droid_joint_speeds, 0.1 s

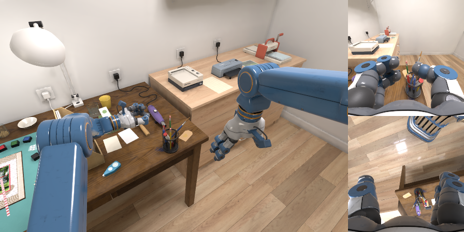R joints -12 27 8 91 -24 71 -86, 478 -100 326, 0 0 -100, -41 91 0, 115, tips 0 -72 116, 15 70 117, -15 70 117. L joints 14 59 -24 68 102 78 -41, 684 261 241, 67 -74 -4, -74 -67 6, 20, tips 0 22 108, 15 -20 109, -15 -20 109. Torso joints 152. Camera 65 16 748, 77 14 -62, 19 -98 0

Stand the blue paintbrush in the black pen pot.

[0.00, 0.01, 0.00, -0.02, 0.00, 0.01, -0.01, 0.00, 0.000, 0.000, 0.000, 0.000, 0.000, 0.000, 0.000, 0.000, 0.000, 0.01, -0.08, -0.02, 0.06, -0.03, 0.03, 0.02, 0.83, 0.000, 0.000, 0.000, 0.000, 0.000, 0.000, 0.000, 0.000, 0.000, 0.000]
